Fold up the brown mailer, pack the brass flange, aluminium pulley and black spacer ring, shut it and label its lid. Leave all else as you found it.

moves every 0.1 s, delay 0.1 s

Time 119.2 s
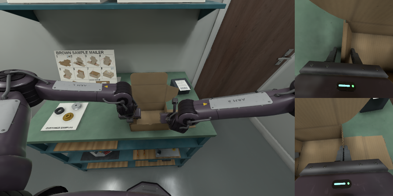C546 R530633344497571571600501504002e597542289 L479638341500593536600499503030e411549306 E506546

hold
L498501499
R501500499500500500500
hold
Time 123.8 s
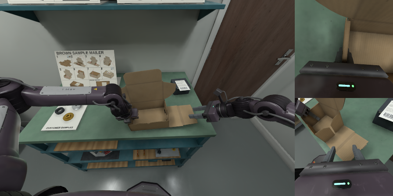C546 R565619337430564532549510587055e630548243 L478640341511593536599487504009e401552301 E506546

R525511509508467513500
R523512509509470515500
R519522508508476513500
R513535507507483510500
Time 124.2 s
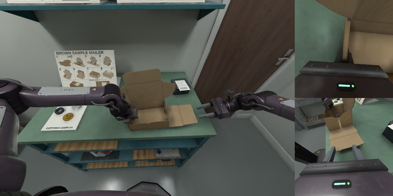C546 R576629341410544501502502600055e622551264 L478640341511593536599486504009e401552300 E506546

R499535503504490506500
R484524499
R474512498
R470504497500501500500
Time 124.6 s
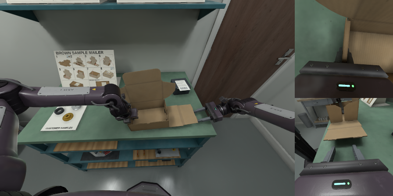C546 R570638342409541496495500600055e616561272 L478640341511593536599486504009e401552300 E506546

R478499498
R491498499
R498499499
hold
